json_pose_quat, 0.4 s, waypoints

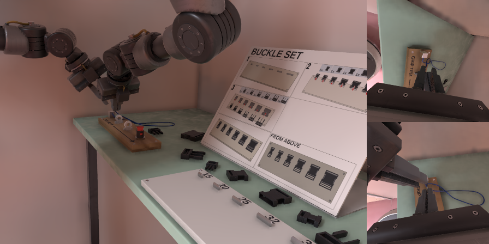R 454 -51 848, 54 38 -75, 72 -67 18, 3. L 463 -17 867, 40 -45 -80, 58 -55 60, 14. Base. Camera -436 -539 1064, 93 28 -25, 30 -95 4
{"right": {"position": [0.454, -0.051, 0.848], "rotation": [0.061, -0.845, -0.401, -0.348], "gripper": 0.003}, "left": {"position": [0.463, -0.017, 0.867], "rotation": [0.299, 0.874, 0.369, 0.102], "gripper": 0.014}, "base": [0.000, 0.000, 0.000]}

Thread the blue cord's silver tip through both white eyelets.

{"right": {"position": [0.454, -0.052, 0.848], "rotation": [0.062, -0.845, -0.401, -0.348], "gripper": 0.000}, "left": {"position": [0.472, -0.027, 0.842], "rotation": [0.300, 0.874, 0.368, 0.103]}}
